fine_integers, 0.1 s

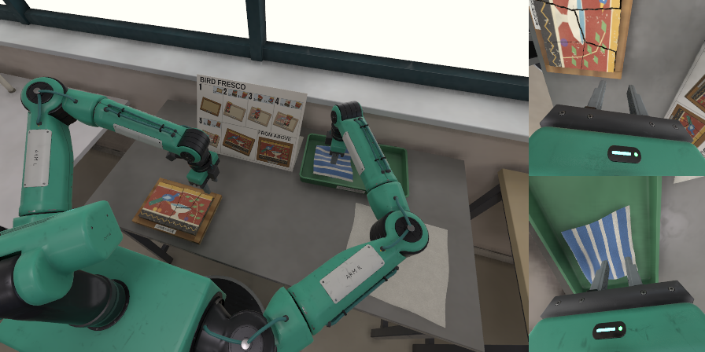R 709 -335 83, 0 -1 -100, -100 -5 0, 30. L 453 43 110, 1 1 -100, 100 -7 1, 40. Base. Camera 95 -302 838, 51 21 -84, 31 -95 -4
70910,-33513,8318,22668,-21660,126,2974,45318,4304,11003,22947,21409,191,3964,0,0,0

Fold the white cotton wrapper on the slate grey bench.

64638,-34577,8661,22384,-21974,38,3225,45009,-474,10737,22900,21386,21,3964,2,10,-1
